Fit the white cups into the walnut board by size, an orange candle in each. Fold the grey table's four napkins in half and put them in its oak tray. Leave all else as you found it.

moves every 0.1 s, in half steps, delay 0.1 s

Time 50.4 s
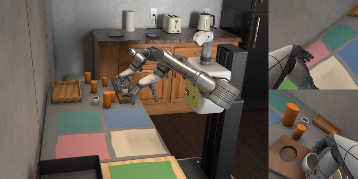C522 R483706742500600500401500486048t513517634i526581635m507582635r489546560e534667829 L514664603500600500597500523104t509510633i525388635m507387635r489387631e595628543

Rt500515498
Rt500508499i499497499m500496499
Rt500501500i500500501m500499500
Rt500499500i500501500m500501500
hold
Rt500499500i500501500m500501500
Ri500502500m500501500
Rt499496500i500505500m500506500r500500501
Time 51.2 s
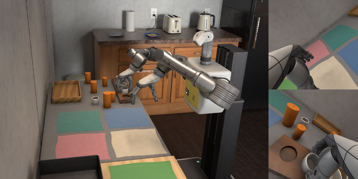C522 R483706742500600500401500486053t513515634i526583636m507584635r489546560e534667829 L514664603500600500597500523104t509510633i525388635m507387635r489387631e595628543

Rt499493500i500509500m500508500r500498505
Rt499495500m500507500r500497507
Rt500498500r500497507
Rr500499506
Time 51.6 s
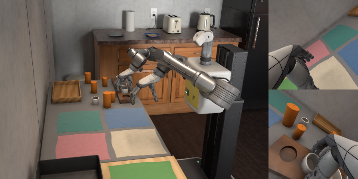C522 R483706742500600500401500486066t512509634i526591636m507591635r489544566e534667829 L514664603500600500597500523104t509510633i525388635m507387635r489387631e595628543

Rr500500504
hold
hold
R502494500r500500501
R502486500
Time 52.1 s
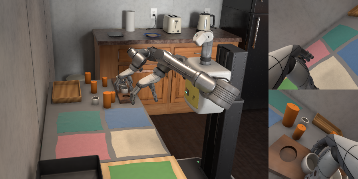C522 R483706742500600500401500486067t512509634i526592636m507592635r489543571e534667829 L514664603500600500597500523104t509510633i525388635m507387635r489387631e595628543

R502478502
R502470502
R502460500
R500450498
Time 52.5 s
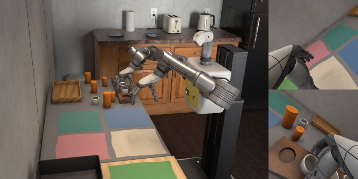C522 R483703742500600500401500486067t512509634i526592636m507592635r489543571e534665829 L514664603500600500597500523104t509510633i525388635m507387635r489387631e595628543

R497442494
R488440490
R469454475500498500500
R451472458500496500500
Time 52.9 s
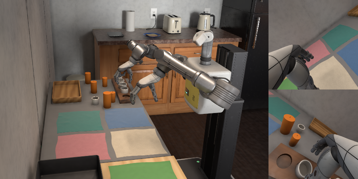C522 R482691741500600500401500486067t512509634i526592636m507592635r489543571e531661826 L514663603500600500597500523104t509510633i525388635m507387635r489387631e595628543

R442488450502494500500
R441496448500494502500
R441498448500494502500e443526444
R441498448500494502500e447522443
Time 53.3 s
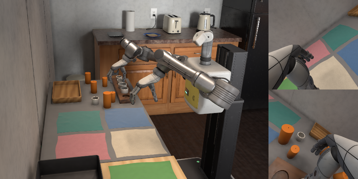C522 R471688732501600500402501483067t512509634i526592636m507592635r489543571e517664816 L514664603500600500597500523104t509510633i525388635m507387635r489387631e595628543

R439500448500494502500e450518440
R440500450498494502500e457516443
R440500450498494502500
R438498451498494502500
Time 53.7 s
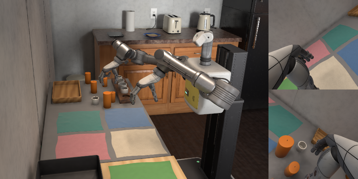C522 R458688721501600501402501478067t512509634i526592636m507592635r489543571e507668803 L514664603500600500597500523104t509510633i525388635m507387635r489387631e595628543

R440498450498494502500
R440502450501494504500
R447520455
R457540465498496502500
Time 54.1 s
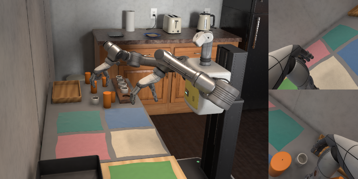C522 R444688710501600501404501474067t512509634i526592636m507592635r489543571e499668792 L514664603500600500597500523104t509510633i525388635m507387635r489387631e595628543

R476556480
R491564496e506542497
R500562502e509542502
R503554504e509534504
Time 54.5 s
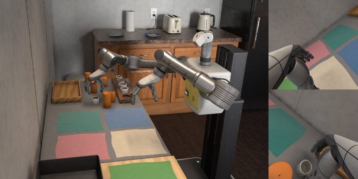C522 R438698705501600500404501472067t512509634i526592636m507592635r489543571e498674787 L514664603500600500597500523104t509510633i525388635m507387635r489387631e595628543

R502542502e507526505
R502532502e504520501
R502522502
R502514502
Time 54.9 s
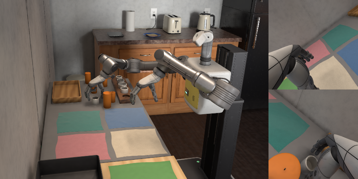C522 R438708705500600500404500472067t512509634i526592636m507592635r489543571e499679788 L514664603500600500597500523104t509510633i525388635m507387635r489387631e595628543

R502506502
R502502502
hold
hold
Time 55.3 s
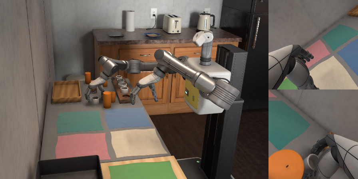C522 R438710705500600500404500472067t512509634i526592636m507592635r489543571e500680789 L514664603500600500597500523104t509510633i525388635m507387635r489387631e595628543

Rt500502500i500499500m500498500
Rt501505500i500496500m500495500
hold
Rt501505500i500496500m500495500
Rt501504500i500495500m500495500
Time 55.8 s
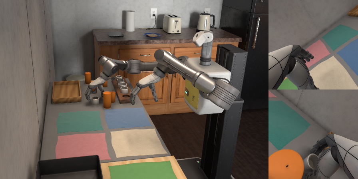C522 R438710705500600500404500472059t512513634i526589636m507588635r489543571e500681789 L514664603500600500597500523104t509510633i525388635m507387635r489387631e595628543

Rt501504500i500495500m500495500
Rt501504500i500494500m500495500
Rt501504500i500494500m500495500
Rt501504500i500494500m500495500
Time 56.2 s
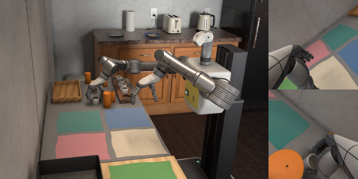C522 R438710705500600500404500472047t513519634i526582636m507582635r489543571e500680789 L514664603500600500597500523104t509510633i525388635m507387635r489387631e595628543

Rt501504500i500494500m500500499
Rt500499500i500494500m500501500
Rt500502499i499498499m500498499
Rt501509499i499496499m500494499r500500498
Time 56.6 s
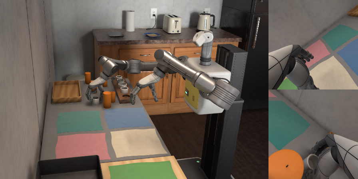C522 R438710705500600500404500472044t513518634i526576636m507581635r489543571e500680789 L514664603500600500597500523104t509510633i525388635m507387635r489387631e595628543

Rt501516497i499494498m500492498r500500497
Rt501516498r500500497
Rt501515497i499492498m499493498r500500497
Rt501515498r500500497
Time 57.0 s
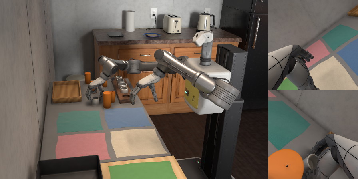C522 R438710705500600500404500472041t514520634i526576635m507579635r489543568e500681789 L514664603500600500597500523104t509510633i525388635m507387635r489387631e595628543

Rt501515498r500500497
Rt501515498r500500497
Rt501515498r500501497
R500494500t501515498r500501497
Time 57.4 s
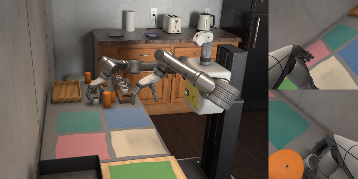C522 R438710705500600500404500472041t514520634i526576635m506579635r489543565e500680789 L514664603500600500597500523104t509510633i525388635m507387635r489387631e595628543

R500486500t501515497r500501497
R502476502t501515497r500501498
R502468502t500515497
R502458502t500515497r500502499
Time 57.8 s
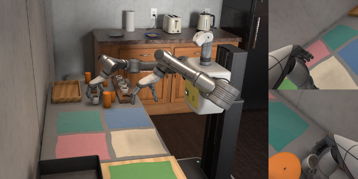C522 R438707705500600500404500472041t514520634i526576635m506579635r489545561e499679788 L514664603500600500597500523104t509510633i525388635m507387635r489387631e595628543

R502450500t500515497
R504442501t500515497
R507434503t500515498
R524436510t500515498e498474502
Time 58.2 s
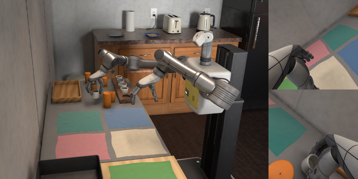C522 R438697705500600500404500472041t514520634i526576635m506579635r489547560e498674788 L514664603500600500597500523104t509510633i525388635m507387635r489387631e595628543

R542444517t500515498i499493499e505482513
R559468523500502500500t500515497
R568486528t500515497
R575496529502502498500t500515497
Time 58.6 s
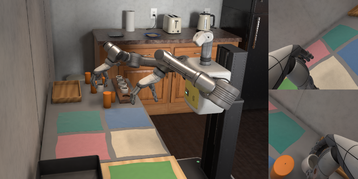C522 R448687708499600500404499473041t514521634i526576636m506579635r489547560e499669791 L514664603500600500597500523104t509510633i525388635m507387635r489387631e595628543

R575498529502502498500t500514497
R575500529t500514497
R573500529500502500500t499515497e522504532
R575500529t499515497e524500532
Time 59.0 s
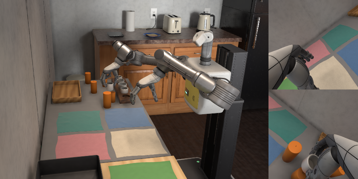C522 R463687714499600500403499474041t514520634i526576636m506579635r489547560e504667800 L514664603500600500597500523104t509510633i525388635m507387635r489387631e595628543

R575500529500502498500t499515497e524498532
R575498531t499515497
R575504529502502498500t499515497
R566510524502502498500t499514497
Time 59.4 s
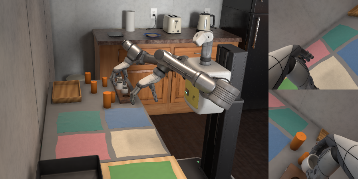C522 R476687720499600500403499475041t514521634i526576636m506579635r489547560e510667807 L514664603500600500597500523104t509510633i525388635m507387635r489387631e595628543

R555526520t499514497
R535538514500502498500t499515497
R518544507t499515497
R507540503t499515497
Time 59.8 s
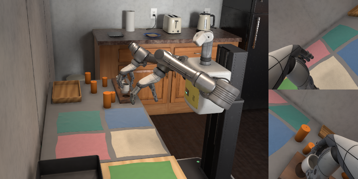C522 R487693724499600500403499477041t514520634i526576636m506579635r489547560e515667813 L514663603500600500597500523104t509510633i525388635m507387635r489387631e595628543

R502532502t499515497
R502524500t499514497m501493498
R502514500t498514497
R502506500t498514497
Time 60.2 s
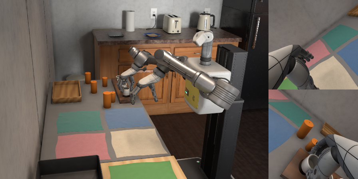C522 R487700724500600500403500477041t514520634i526576636m507579635r489547560e516671814 L514664603500600500597500523104t509510633i525388635m507387635r489387631e595628543

Rt498515498
Rt498515498
Rt498515498
Rt498515497
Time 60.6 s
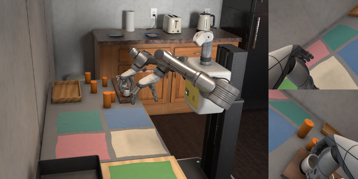C522 R487701724500600500403500477041t514520634i526576636m508579635r489547560e517671814 L514664603500600500597500523104t509510633i525388635m507387635r489387631e595628543

R502500500t498515497
R502502500t498515497
R502504500t498515497
R502506500t498515497
R502506500t498515497
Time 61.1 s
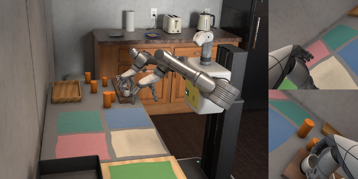C522 R487701724500600500403500477041t514520634i526576636m508579635r489547560e517672814 L514664603500600500597500523104t509510633i525388635m507387635r489387631e595628543

R502508500t498515497
R502512500t498515497
R502514502t498515497
R502514502t498515497
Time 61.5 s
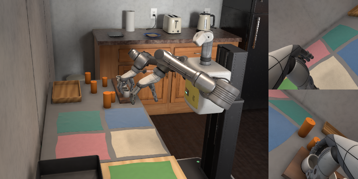C522 R487704724500600500403500477041t514520634i526576636m508579635r489547560e517673814 L514664603500600500597500523104t509510633i525388635m507387635r489387631e595628543

R502510502t498515497
R502504500t498515497
R502500500t498515497
Rt498515497
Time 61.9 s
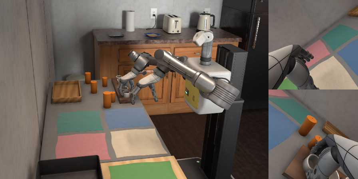C522 R487706724500600500403500477041t514520634i526576636m508579635r489547560e517674815 L514664603500600500597500523104t509510633i525388635m507387635r489387631e595628543

Rt498515497
Rt499511498i499495499m499494499
Rt499504500i500498500m500498500
Rt500499500i500501500m500501500
hold
Ri500501500m500501500
Rt500499500i500501500m500501500
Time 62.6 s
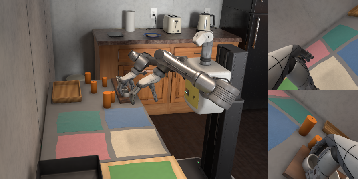C522 R487706724500600500403500477045t513519634i526578636m507580635r489547560e517674815 L514664603500600500597500523104t509510633i525388635m507387635r489387631e595628543

Rt500497500i500503500m500503500
Rt499494500i500508500m500506500r500499503
Rt499496500i500508500r500499506
Rt500499500r500499506
Rr500499506
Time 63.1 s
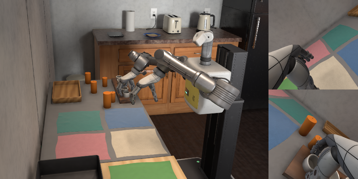C522 R488706724500600500403500477056t513514634i526586636m507586635r489546565e517674815 L514664603500600500597500523104t509510633i525388635m507387635r489387631e595628543

Rm499500500r500498505
hold
Rr500499502
hold
hold
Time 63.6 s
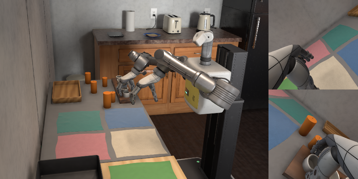C522 R488706724500600500403500477056t513515634i526587636m507587635r489543571e517674815 L514664603500600500597500523104t509510633i525388635m507387635r489387631e595628543

R502492500
R502482500e495500495
R502466500e491494494
R500454500
R487446496500502500500
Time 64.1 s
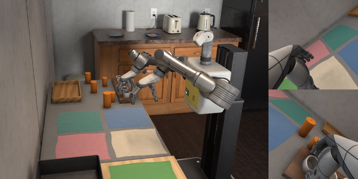C522 R488703723500600500403500477056t513515634i526587636m507586635r489543571e517673814 L514664603500600500597500523104t509510633i525388635m507387635r489387631e595628543

R471446489500504500500
R456464482500506500500
R445484478500506500500
R438496475500508500500
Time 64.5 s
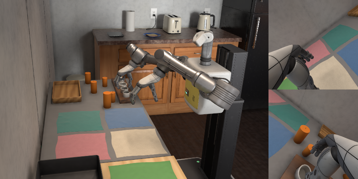C522 R482693721500600500402500479056t513515634i526587636m507586635r489543571e512669809 L514663603500600500597500523104t509510633i525388635m507387635r489387631e595628543

R438500475500508502500
R445516478500508502500
R456534482498506502500
R474546491
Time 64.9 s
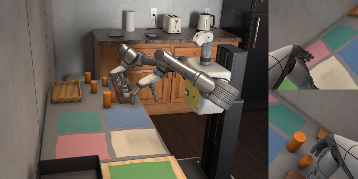C522 R470693717501600501401501484056t513515634i526587636m506586635r489543571e506670802 L514664603500600500597500523104t509510633i525388635m507387635r489387631e595628543

R491546498e506536501
R502536502
R504524501
R502512502
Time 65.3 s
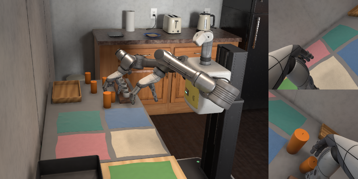C522 R465703715500600500401500486056t513515634i526587636m506586635r489543571e506676801 L514663603500600500597500523104t509510633i525388635m507387635r489387631e595628543

hold
hold
hold
Rt501504500i500496500m500497500
Rt501505500i500494500m500495500
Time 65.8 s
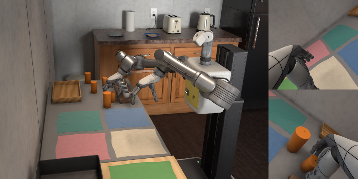C522 R465704715500600500401500486056t513515634i526587636m506586635r489543571e507677802 L514664603500600500597500523104t509510633i525388635m507387635r489387631e595628543

Rt501505500m500495500
Rt501504500i500494500m500495500
Rt501504500i500494500m500495500
Rt501504500i500494500m500495500
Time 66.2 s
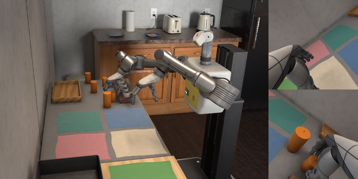C522 R465704715500600500401500486043t514521634i526579636m506580635r489543571e507677802 L514664603500600500597500523104t509510633i525388635m507387635r489387631e595628543

Rt501504500i500493500m500495500
Rt501504500i500493500m500495500
Rt501504500i499493500m500495500
Rt500499500i499498499m500498500
